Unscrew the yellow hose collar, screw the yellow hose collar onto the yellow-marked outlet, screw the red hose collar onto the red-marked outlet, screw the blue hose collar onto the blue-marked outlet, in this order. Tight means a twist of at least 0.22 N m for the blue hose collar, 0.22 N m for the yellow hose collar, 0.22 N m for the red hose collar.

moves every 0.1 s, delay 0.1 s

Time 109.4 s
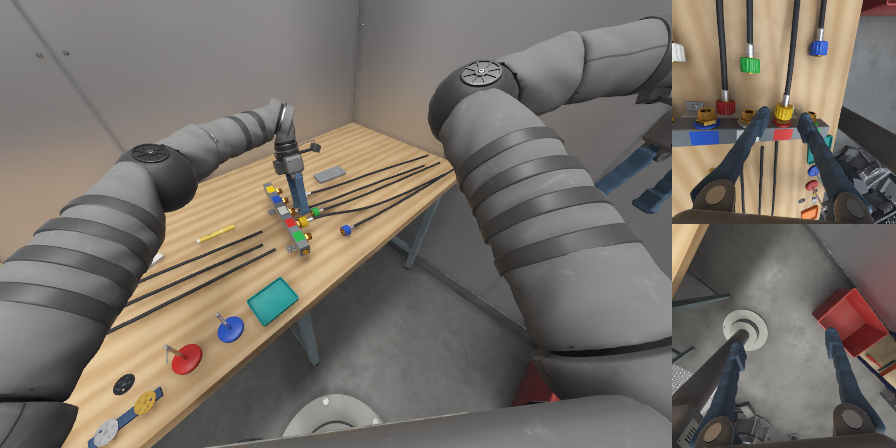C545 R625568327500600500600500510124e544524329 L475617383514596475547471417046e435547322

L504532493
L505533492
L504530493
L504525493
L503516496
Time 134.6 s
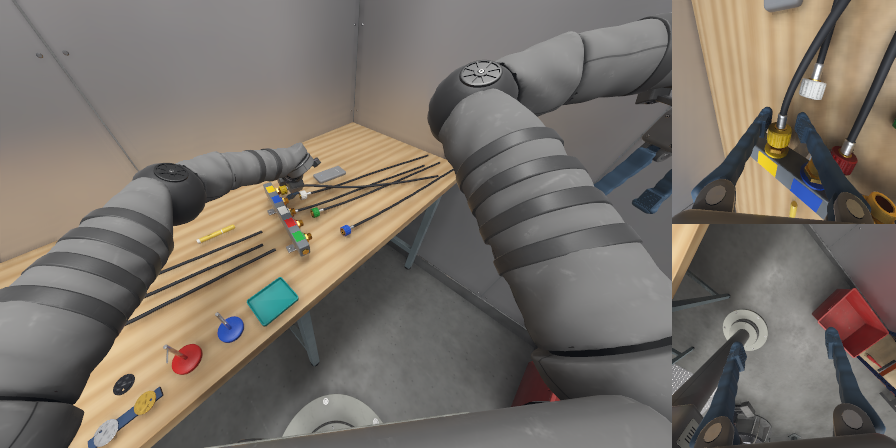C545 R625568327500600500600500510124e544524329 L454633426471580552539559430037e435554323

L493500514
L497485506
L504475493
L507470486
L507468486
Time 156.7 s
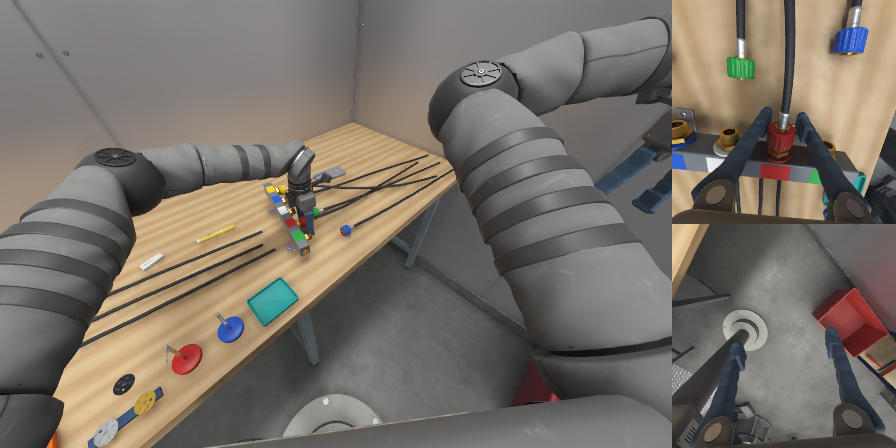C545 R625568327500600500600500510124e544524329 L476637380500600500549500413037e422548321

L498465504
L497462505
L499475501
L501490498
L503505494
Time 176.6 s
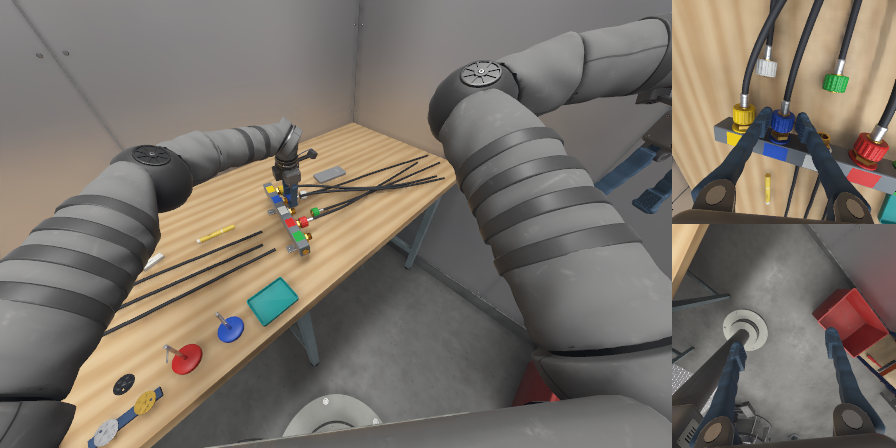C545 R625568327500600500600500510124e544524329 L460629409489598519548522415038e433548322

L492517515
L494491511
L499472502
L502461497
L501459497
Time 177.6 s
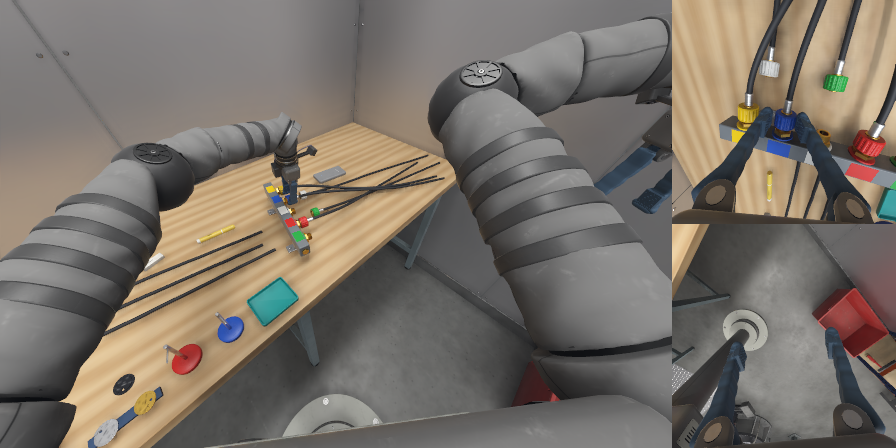C545 R625568327500600500600500510124e544524329 L461626409489598518548521415037e434546322

L499541501
L495536508
L492517515
L494491511
L499472502
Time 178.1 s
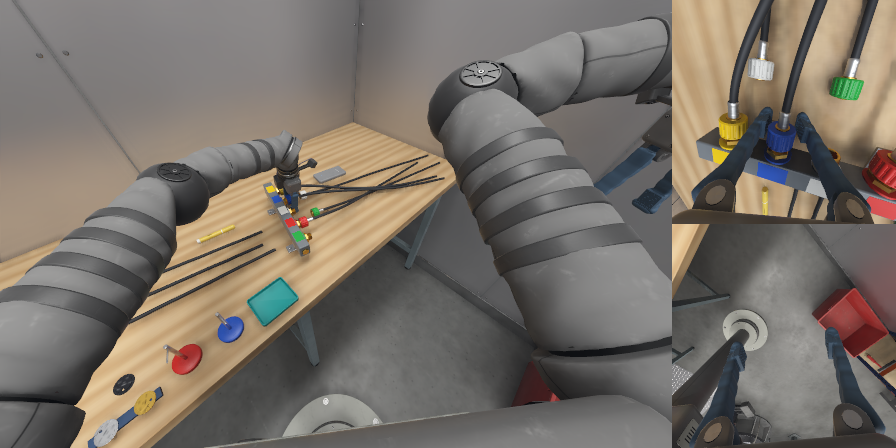C545 R625568327500600500600500510124e544524329 L459638411489598518548521415037e438555323

L502461497
L501458497
L502472495
L503489495
L503505495
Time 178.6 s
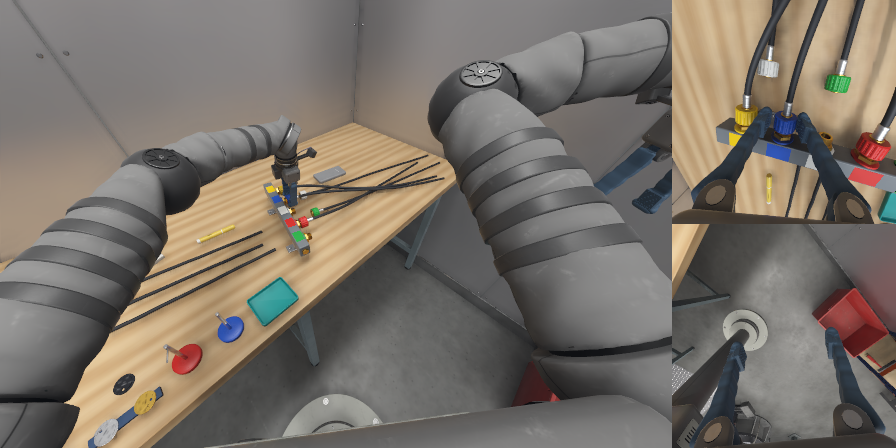C545 R625568327500600500600500510124e544524329 L460626409489598518548521415038e434546323

L503518494
L501531497
L499541501
L495536508
L492518515
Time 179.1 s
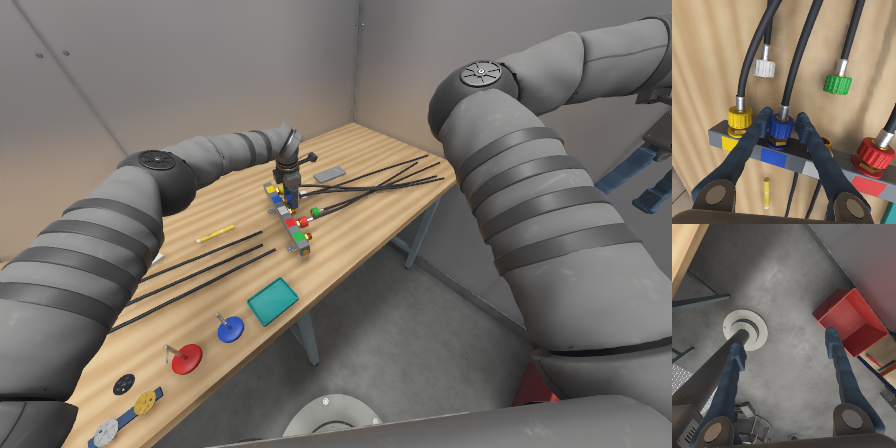C545 R625568327500600500600500510124e544524329 L460635409489598518548521415037e436553323

L493496513
L498481504
L502473496
L503469494
L502476495
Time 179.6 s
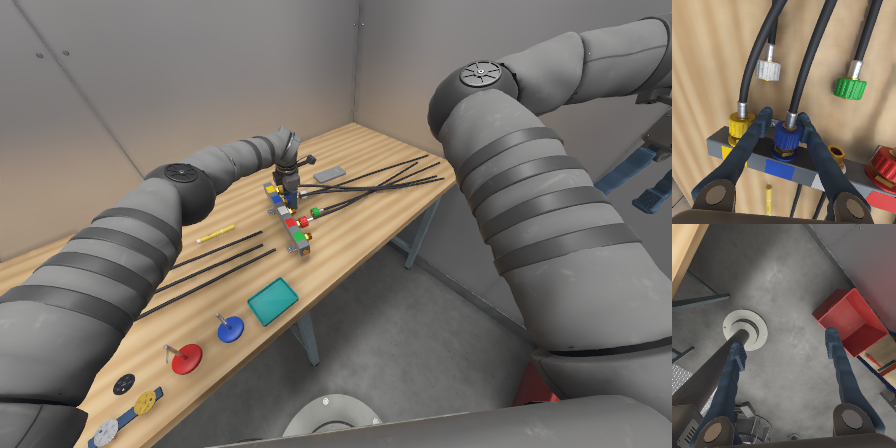C545 R625568327500600500600500510124e544524329 L459633411489598518548521415038e437551323

hold
hold
hold
L498496502
hold
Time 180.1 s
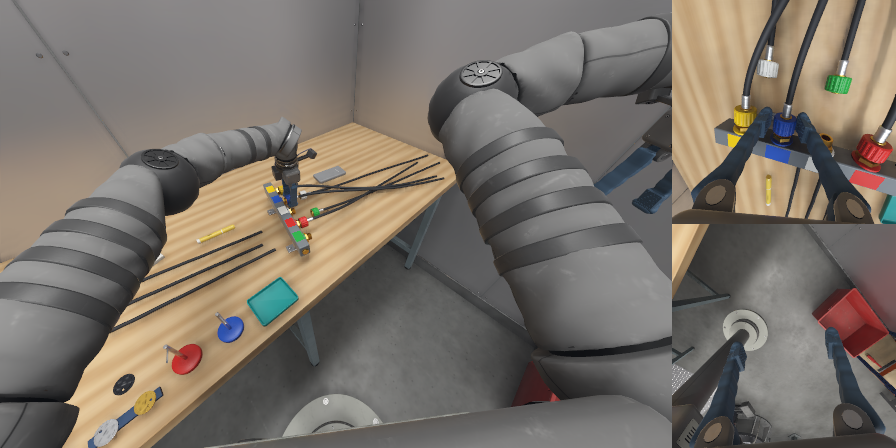C545 R625568327500600500600500510124e544524329 L460629409490598518548520415038e435548323

hold
hold
hold
L501498498
L503501494
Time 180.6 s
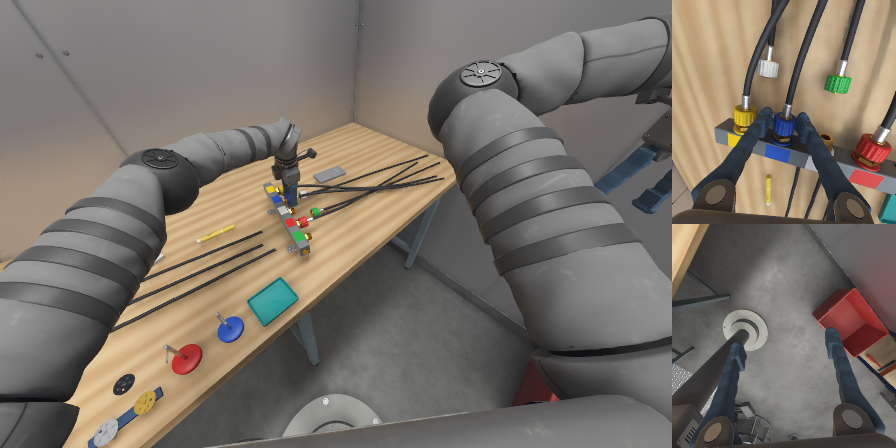C545 R625568327500600500600500510124e544524329 L460629409490598517548520415038e435548322

L503509494
L502519495
L501526497
L500528499
L496519507
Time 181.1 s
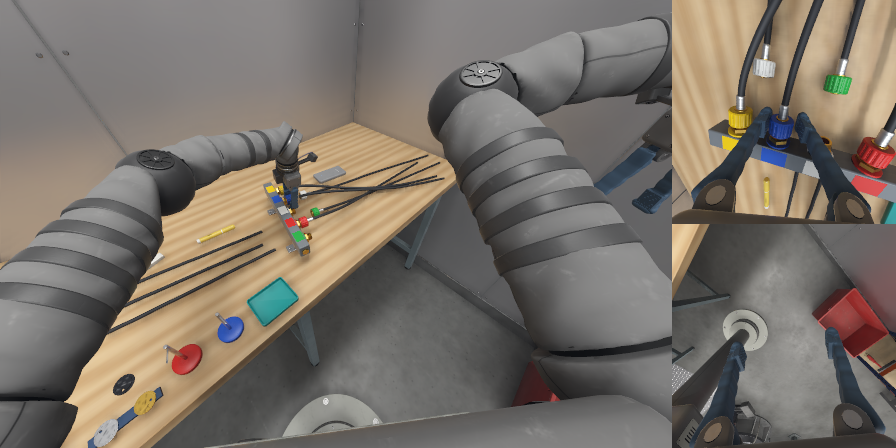C545 R625568327500600500600500510124e544524329 L460632408489598519548522415038e433549322

L493508513
L495489510
L499474502
L502464497
L501462498
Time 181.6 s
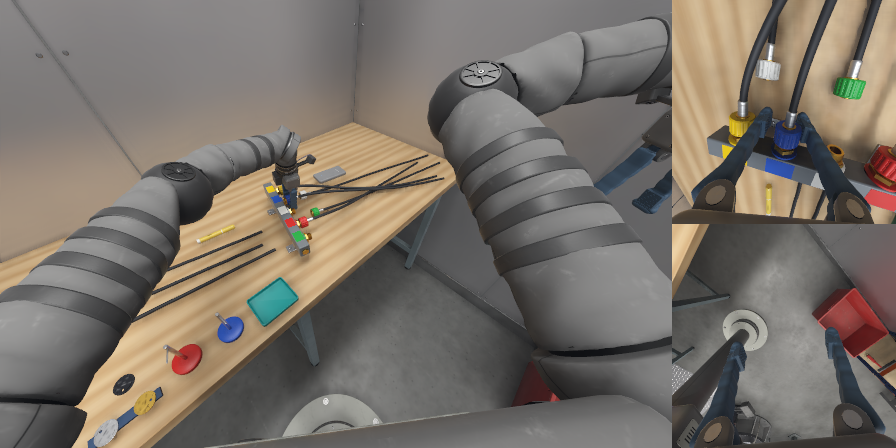C545 R625568327500600500600500510124e544524329 L459633411490598518548521415037e436551323

L502475496
L502490496
L502507495
L503518494
L502528496
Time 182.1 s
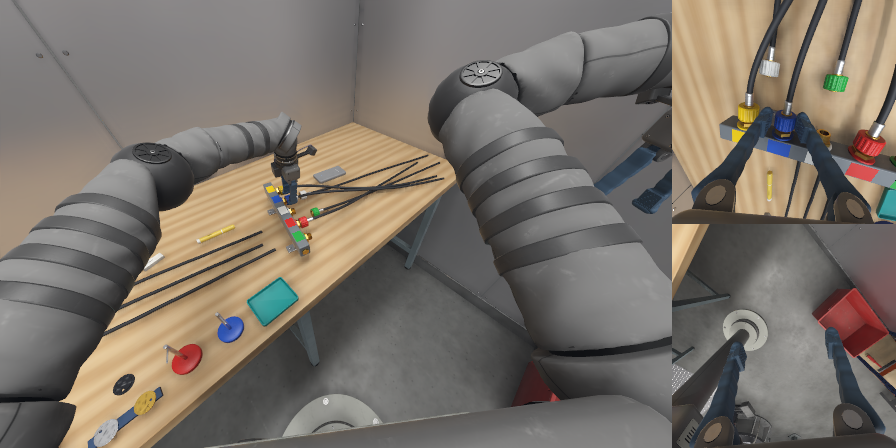C545 R625568327500600500600500510124e544524329 L460626409489598518548521415037e434546322

L500536500
L496531507
L493514514
L494491510
L499474502
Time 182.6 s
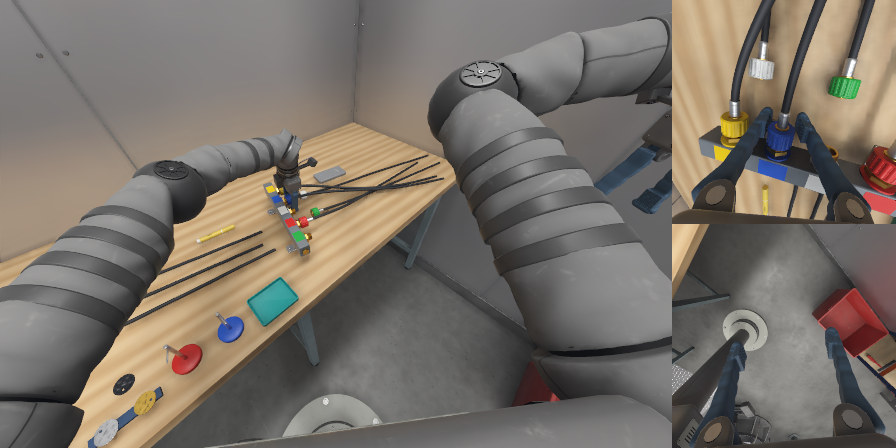C545 R625568327500600500600500510124e544524329 L460636410489598518548521415037e437554323

L502465497
L501462498
L502476496
L502490496
L503507494
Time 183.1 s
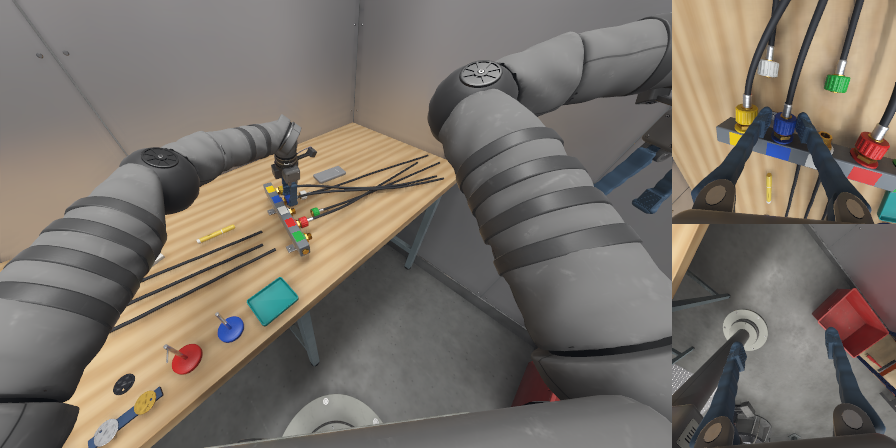C545 R625568327500600500600500510124e544524329 L460626409490598517548520415038e435547323

L504518492
L503528494
L501536499
L496533507
L492518516
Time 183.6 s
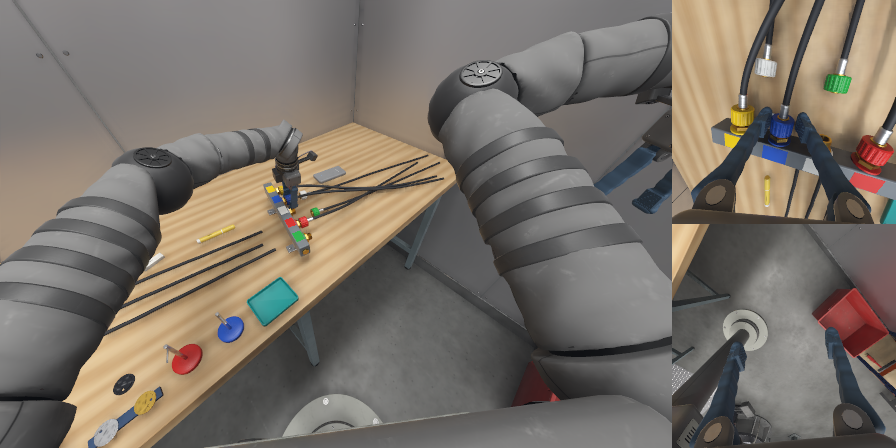C545 R625568327500600500600500510124e544524329 L460633409489598519548522415037e435551323

L492499514
L496483507
L501476499
L502471495
L505476490
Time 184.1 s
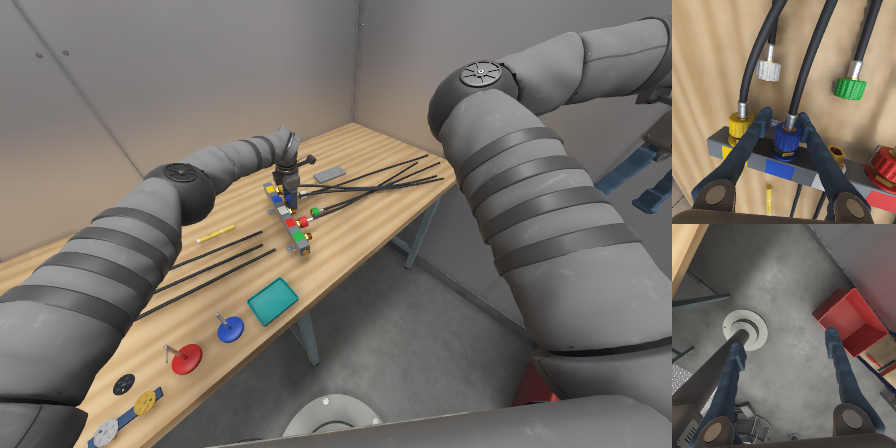C545 R625568327500600500600500510124e544524329 L459633411489598518548521415038e437552323

L507485486
L506501488
L504515492
L502526495
L501531497
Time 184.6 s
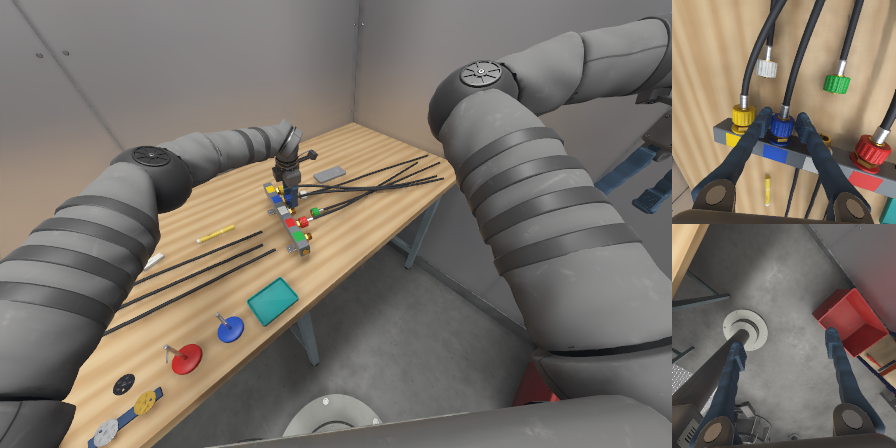C545 R625568327500600500600500510124e544524329 L460630409489597520548523415038e433549322

L496524507
L492511515
L492498514
L496484507
L501477499
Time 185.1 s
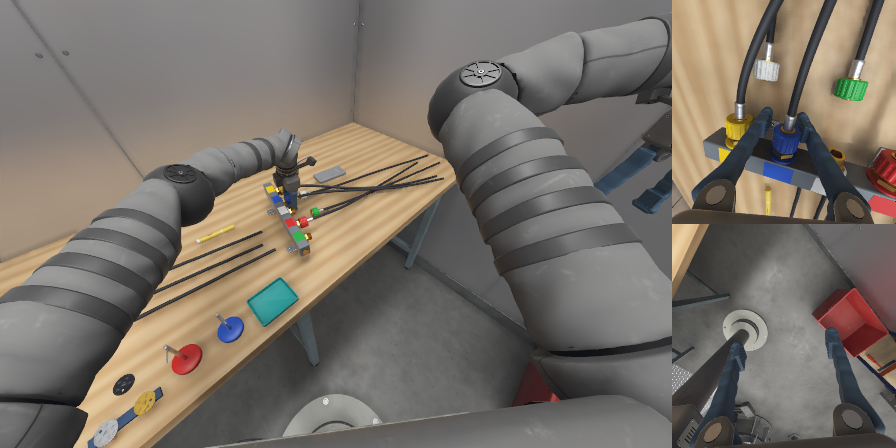C545 R625568327500600500600500510124e544524329 L459636412490598517548520415037e439555323

L501473497502500501500
L501479496509500505500
L501487496516500509500
L500494497522500513500
L500498499525500514463
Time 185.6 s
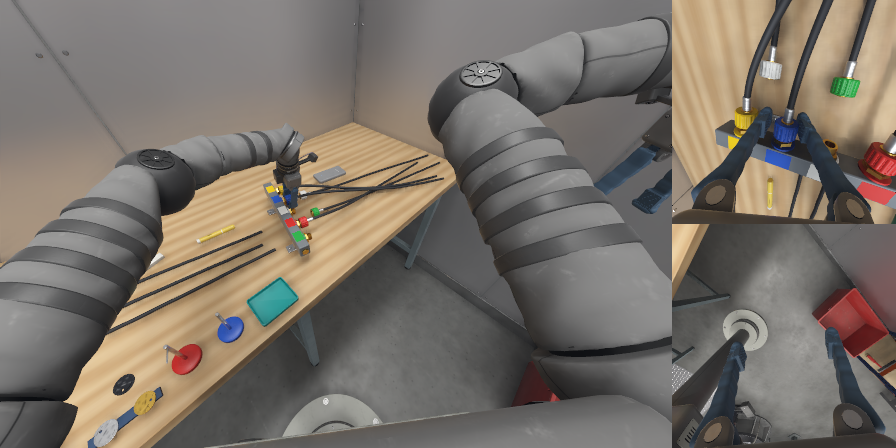C545 R625568327500600500600500510124e544524329 L460631410485595526547530417037e432547322

L500499499520501511500
L501500499
hold
hold
hold
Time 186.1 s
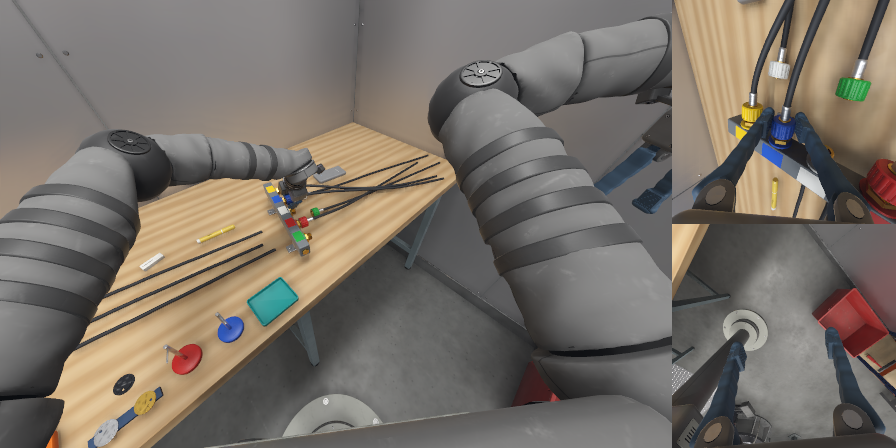C545 R625568327500600500600500510124e544524329 L459630410473584548541555427031e428541321

hold
L501499499494500496500
L501500498487500492500
L501500498481499489500
L502499497478500488500
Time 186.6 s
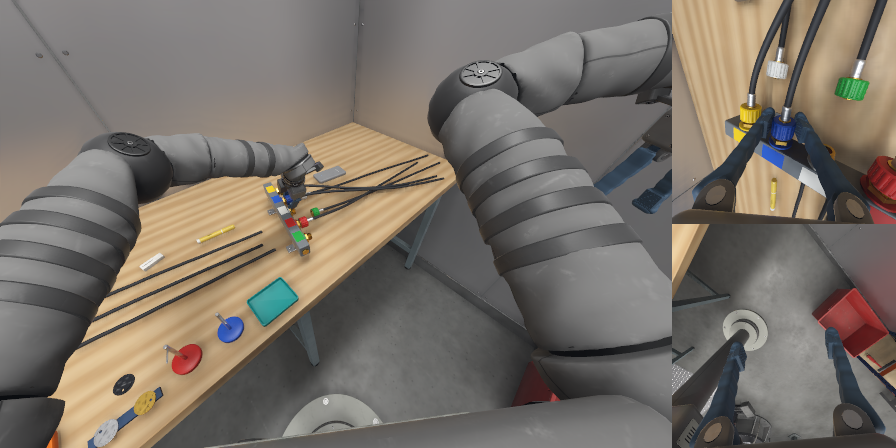C545 R625568327500600500600500510124e544524329 L459631410479590537544543421028e428543321

L502498497480500489500
L503497497481500489500
L502495497487500492500
L502495498493500495500
hold
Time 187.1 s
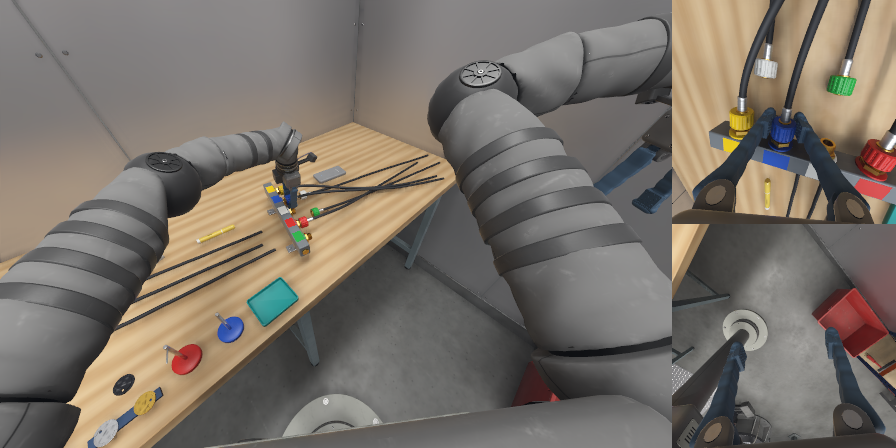C545 R625568327500600500600500510124e544524329 L460632409490598517548519414027e436550322

hold
hold
hold
L500500500500500500500
hold
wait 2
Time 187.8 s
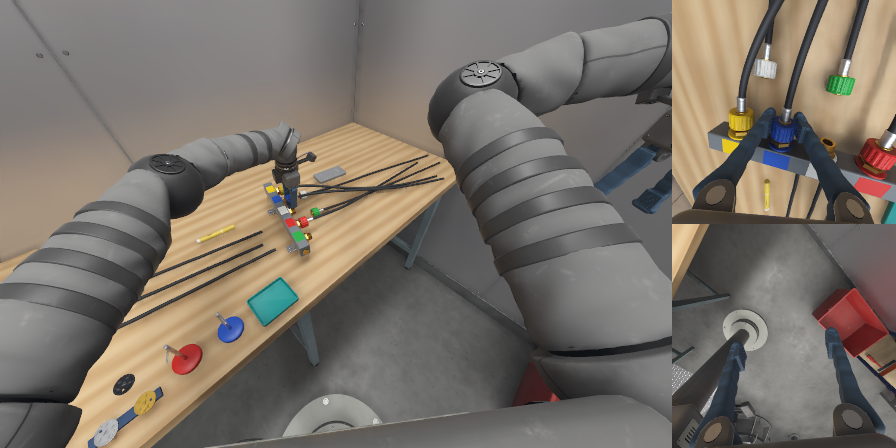C545 R625568327500600500600500510124e544524329 L460632409490598517548519414027e436551323

hold
hold
hold
hold
L500500500500500500515
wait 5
L500500499
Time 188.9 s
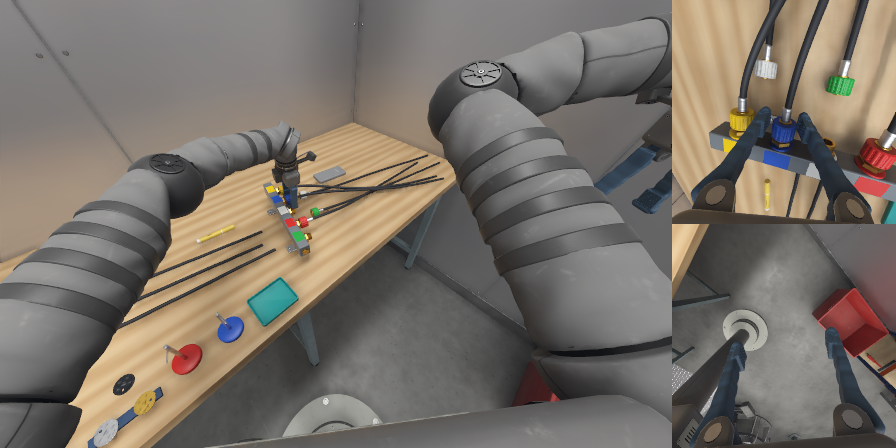C545 R625568327500600500600500510124e544524329 L460632410491598517548519414042e436550323

L501488497499500499500
L503473495498500499500
L504461494
L505457492499500500526
L502454488
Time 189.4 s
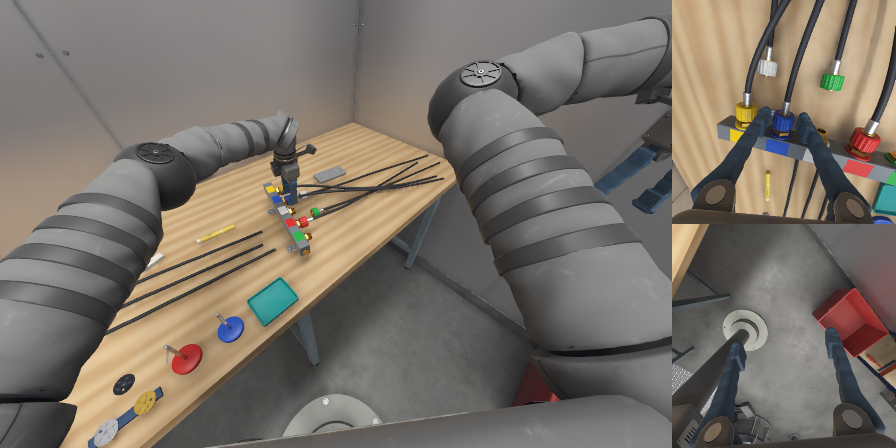C545 R625568327500600500600500510124e544524329 L461623408491598516548518414042e435546322

L499453483500500500540
L494454476500500500540
L491459471499500500540
L490467470499500500540
L490475474499500500529
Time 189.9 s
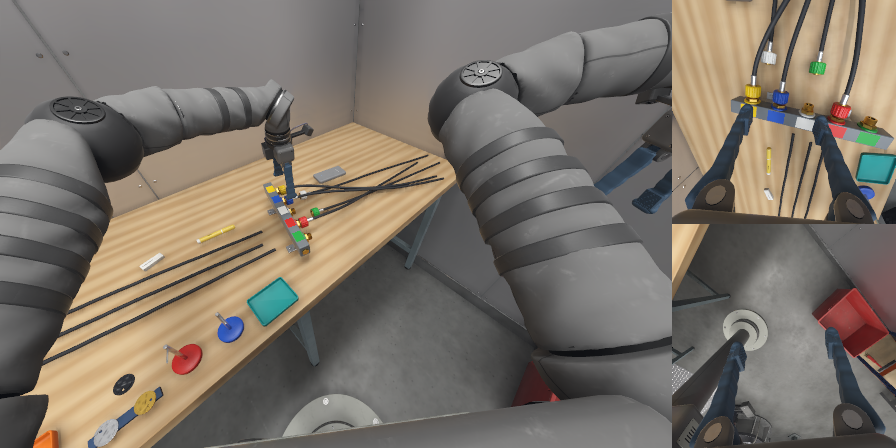C545 R625568327500600500600500510124e544524329 L459604399491598516548519414111e422528318

L493484482
hold
hold
hold
hold
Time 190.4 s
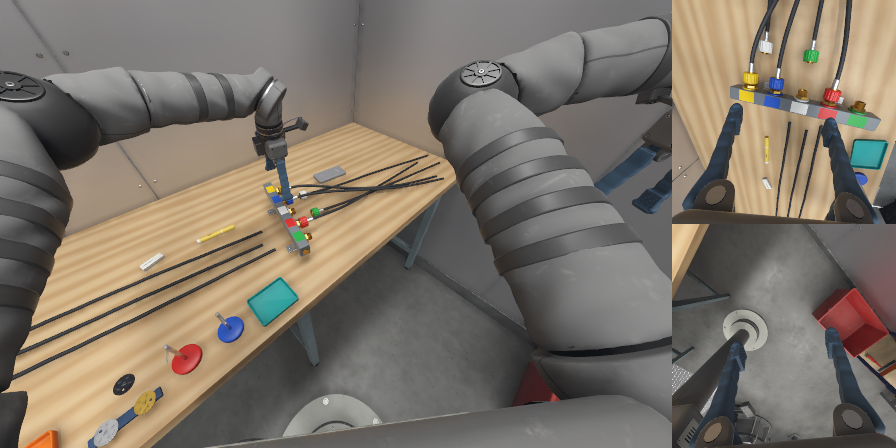C545 R625568327500600500600500510124e544524329 L457600394491598516548518414124e417524315

hold
hold
hold
hold
hold
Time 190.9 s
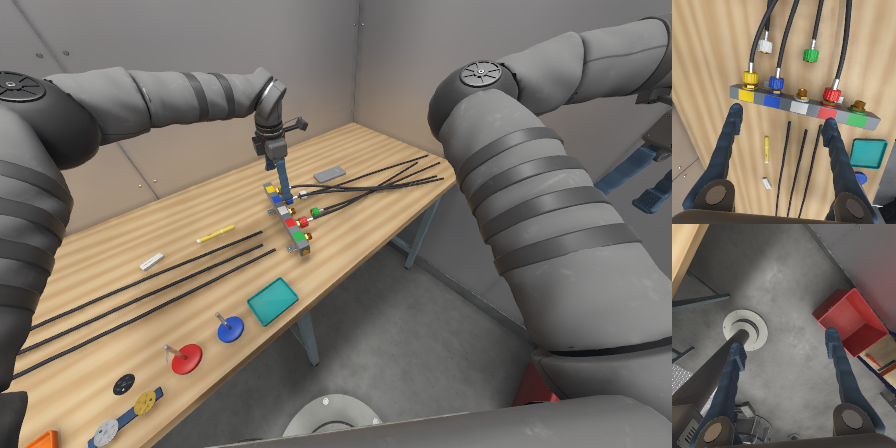C545 R625568327500600500600500510124e544524329 L457600394491598515548518414124e417524316

hold
hold
hold
hold
hold
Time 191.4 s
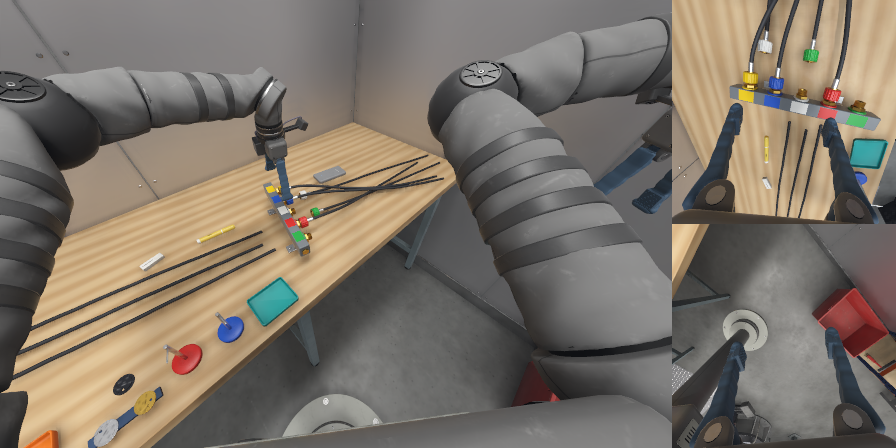C545 R625568327500600500600500510124e544524329 L457600394491598515548518414124e417524316

done
